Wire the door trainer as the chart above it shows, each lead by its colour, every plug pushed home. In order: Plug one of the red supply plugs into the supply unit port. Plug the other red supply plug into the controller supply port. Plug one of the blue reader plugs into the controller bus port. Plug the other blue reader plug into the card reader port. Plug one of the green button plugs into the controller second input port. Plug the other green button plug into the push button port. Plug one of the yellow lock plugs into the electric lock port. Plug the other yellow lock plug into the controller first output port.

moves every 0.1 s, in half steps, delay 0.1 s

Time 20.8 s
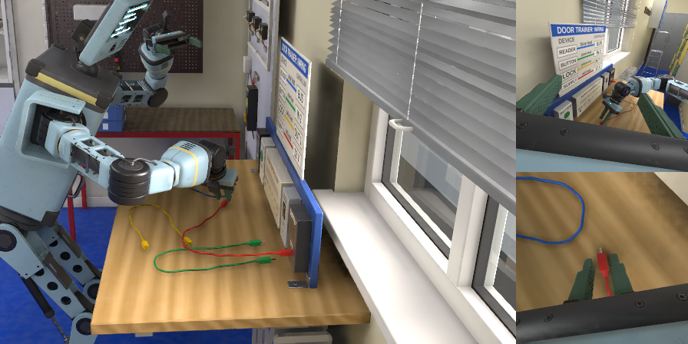C520 R481683694517583553595500469024e428635600 L444578760557507418418515444110e401636849

R500512502
Re502496500
hold
R502500500
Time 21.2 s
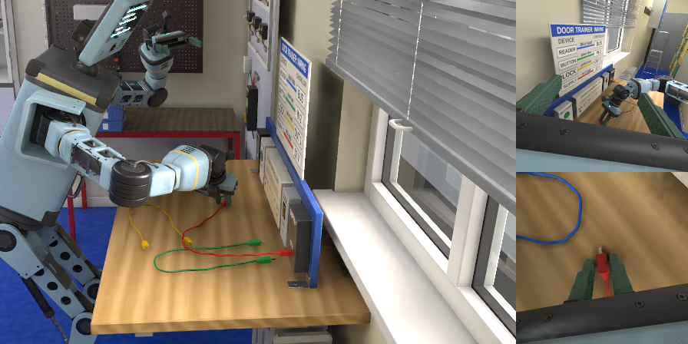C520 R481685694517583553595500468024e428635601 L444578760557507418418515444110e402636849

hold
R500500500500500500476
hold
hold
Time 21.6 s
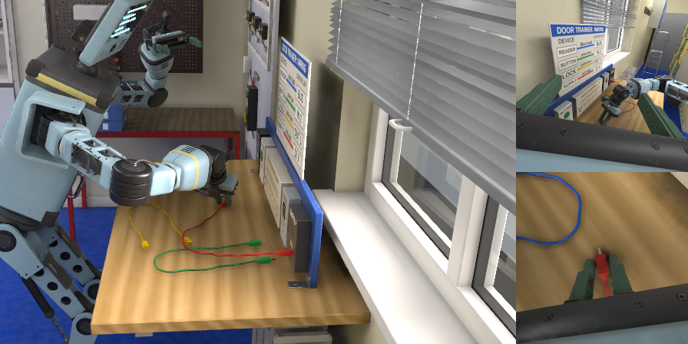C520 R481685695517583553595500468013e428635601 L444578760557507418418515444110e402636849

hold
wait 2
R500482500
R500460500
R500432500
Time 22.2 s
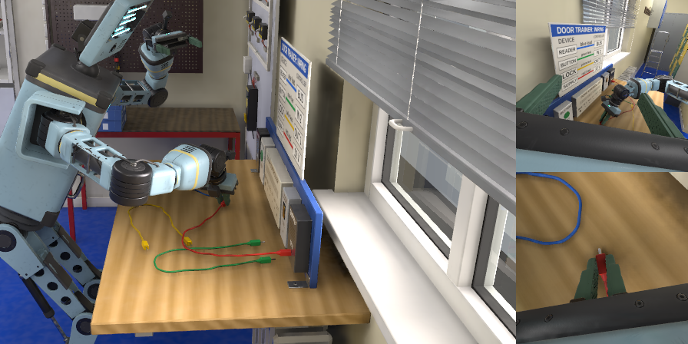C520 R481682694518583553595500468013e428634600 L444578760557507418418515444110e402636849

R500412498502502500500
R505414484502510500500
R512432469500520500500
R517464455500530500500e479476479
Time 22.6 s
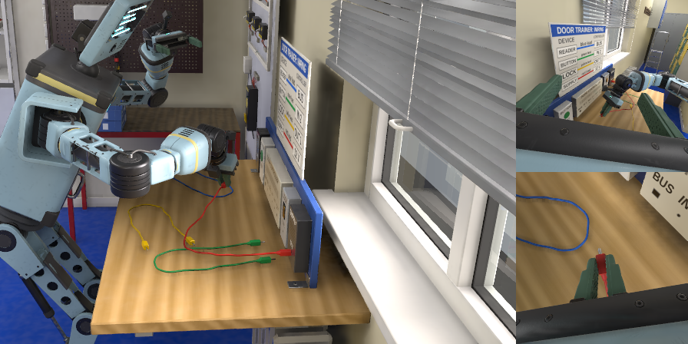C520 R482665692521583552593500463013e427627598 L444578760557507418418515444110e402636849

R520490445500534500500e472484472
R518502443500536500500
R518504443500536500500
R520502443500536498500
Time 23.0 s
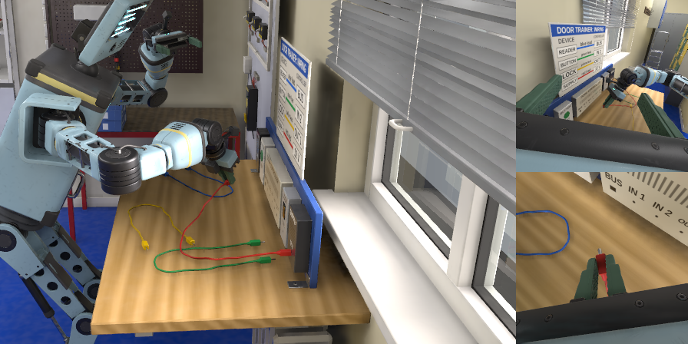C520 R486663680533583545580500441013e421625592 L444578760557507418418515444110e401636849

R518504443500536498500
R518504443500536500500
R518504441500536500500
R518504441498536500500
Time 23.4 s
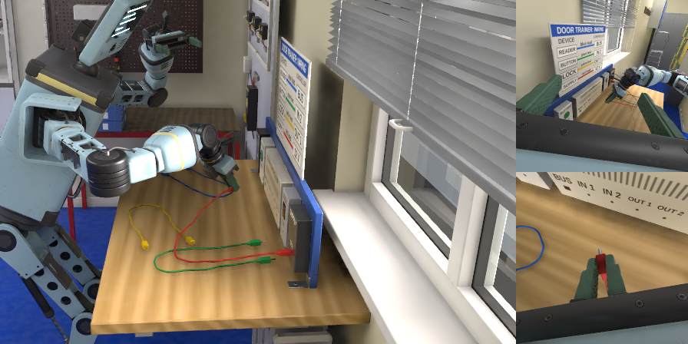C520 R491663668545582535561501421013e416625588 L444578760557507418418515444110e401636849

R516504443498536500500
R516502443500536498500
R516502441500536498500
R516504441500536500500e487494491
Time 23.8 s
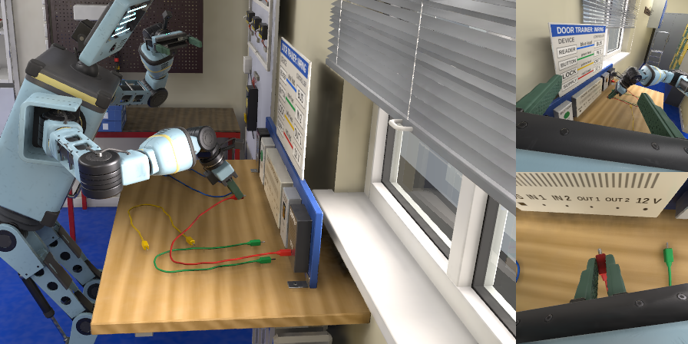C520 R495664655553582522537500407013e412625586 L444578760557507418418515444110e401636849

R522508445500534500500e494494496
R541528461498526500500
R557548480498516500500
R556538496
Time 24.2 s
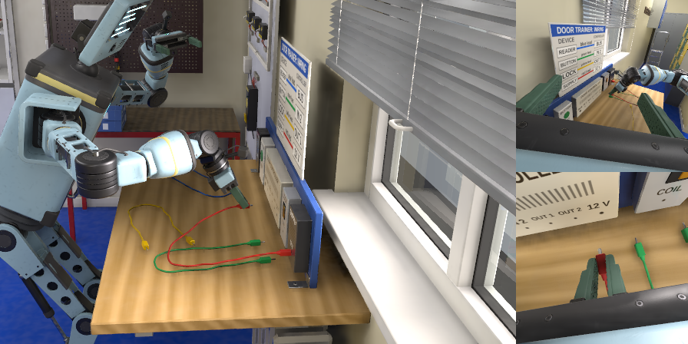C520 R502669645556582509516500401013e415626588 L444578760557507418418515444110e401636849

R544516503
R522504503
R506500502
hold
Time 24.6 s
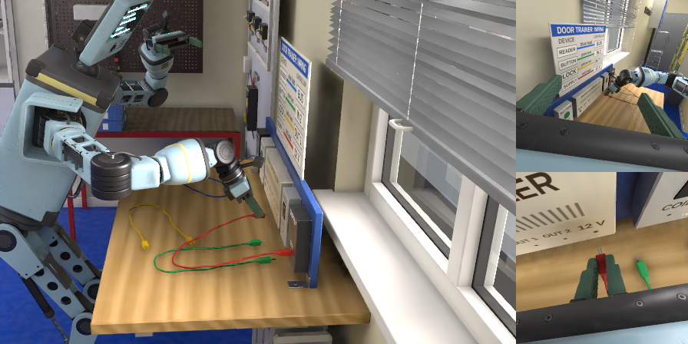C520 R510672645556582508514500401013e419628591 L444578760557507418418515444110e402636849

hold
R502500502
R510500503
R520500503
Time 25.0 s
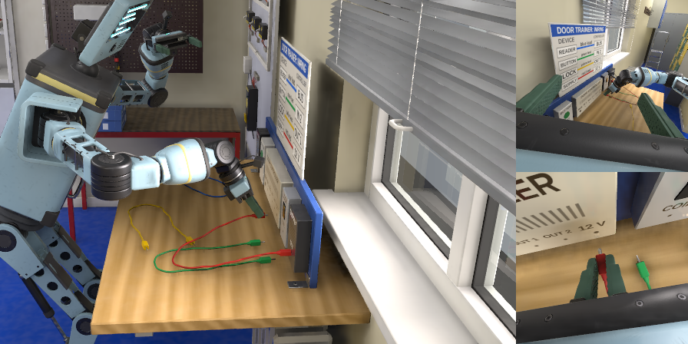C520 R510672646557582508515500401013e420628591 L444578760557507418418515444110e402636849

R522500501
R522500501
R520498503
R520498503
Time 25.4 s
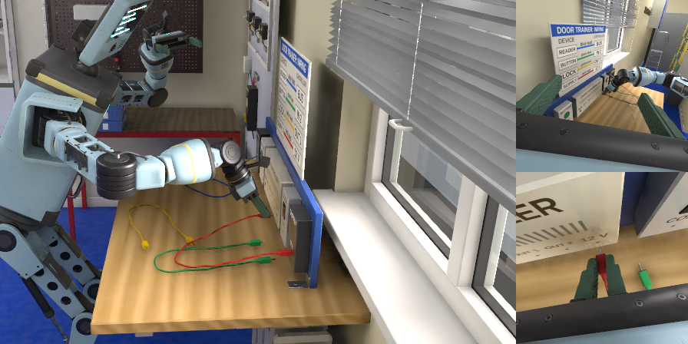C520 R515672646556582509515500401013e423628594 L444578760557507418418515444110e402636849

R520500503
R522500503
R524500504
R522500503
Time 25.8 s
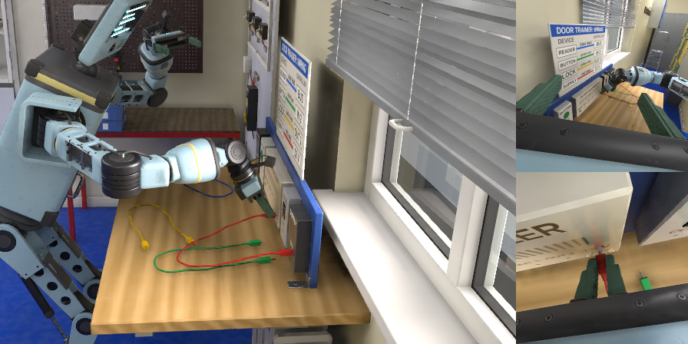C520 R518672647555583508515500401013e425628596 L444578760557507418418515444110e402636849

R518500503
R518500503
R522500503
hold
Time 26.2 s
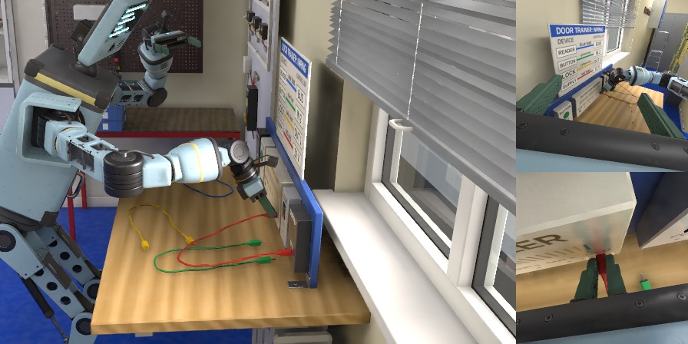C520 R519672647555583508514500401013e426628597 L443578760557507418418515444110e402636849

hold
R514500503
R506500502502500494514
R506500502
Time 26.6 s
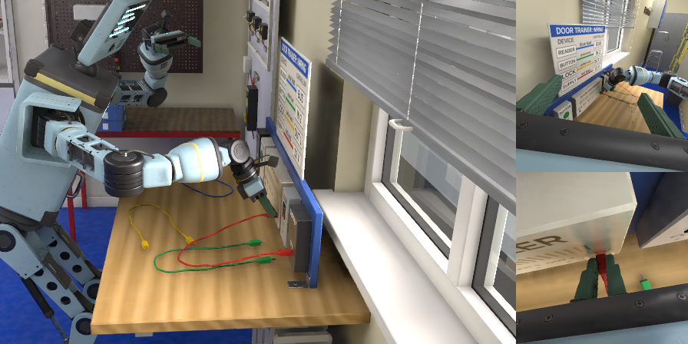C520 R519672647555583508514500401013e426628597 L444578760557507418418515444110e401636849

hold
hold
R500500498500500498505
R490486497
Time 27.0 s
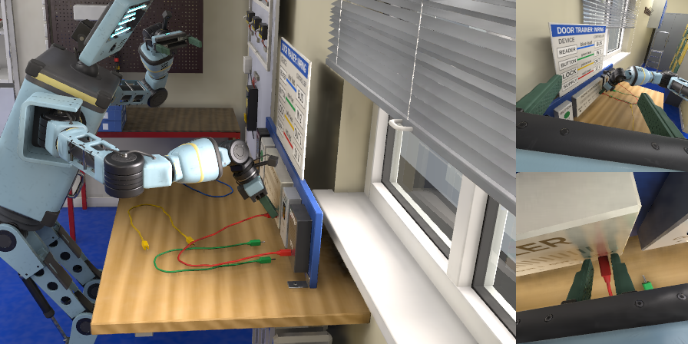C520 R519672648556582509515501401031e425628596 L444578760557507418418515444110e401636849

R476468498500498500500
R459448511500492500500
R448442527500484500500
R455462549500474500500
